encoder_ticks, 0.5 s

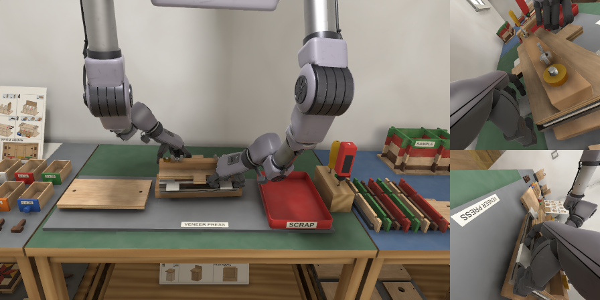R joints -41 -4 78 -99 33 22, 145 -92 910, 42 -4 -91, 21 97 6, 29, tips 15 16 109, 24 77 110, 5 44 74, -11 40 66, -27 38 59. L joints -6 0 65 -136 60 70, 316 67 908, 8 -1 -100, -7 100 -2, 29, tips 15 -16 108, 24 -77 110, 5 -43 74, -11 -40 66, -27 -38 59. Torso joints 770. Base. Camera -712 111 1467, 88 -20 -44, -20 -98 5
1586,2008,2939,924,2427,2296,29,15,16,109,24,77,110,5,44,74,-11,40,66,-27,38,59,1981,2042,2792,498,2735,2840,29,15,-16,108,24,-77,110,5,-43,74,-11,-40,66,-27,-38,59,770,0,0,2048

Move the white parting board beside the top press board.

1586,2008,2939,924,2427,2296,6,17,32,105,22,60,104,5,44,71,-11,40,63,-27,38,57,1981,2042,2793,498,2735,2840,6,16,-29,106,23,-63,106,5,-43,72,-11,-40,64,-27,-38,57,770,0,0,2048
